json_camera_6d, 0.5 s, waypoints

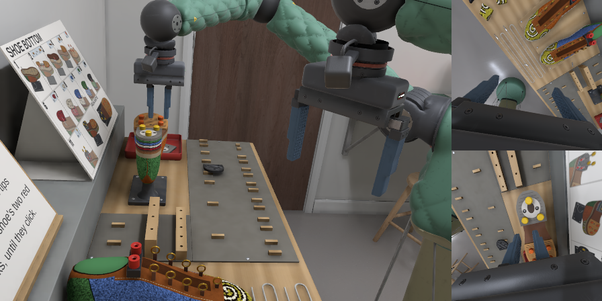R -158 -89 956, -9 91 40, -99 -4 -14, 25. L 137 20 510, -9 91 40, -73 -33 59, 110. Camera 524, 10 -91 -40
{"right": {"position": [-0.158, -0.089, 0.956], "rotation": [0.107, 0.412, -0.905, -0.990, -0.041, -0.135], "gripper": 0.025}, "left": {"position": [0.137, 0.020, 0.510], "rotation": [-0.674, 0.235, -0.700, -0.733, -0.331, 0.595], "gripper": 0.110}}

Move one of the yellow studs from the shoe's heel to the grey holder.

{"right": {"position": [-0.160, -0.061, 0.940], "rotation": [0.108, 0.405, -0.908, -0.990, -0.044, -0.137], "gripper": 0.024}, "left": {"position": [0.136, 0.019, 0.511], "rotation": [-0.675, 0.235, -0.699, -0.732, -0.332, 0.595], "gripper": 0.110}}
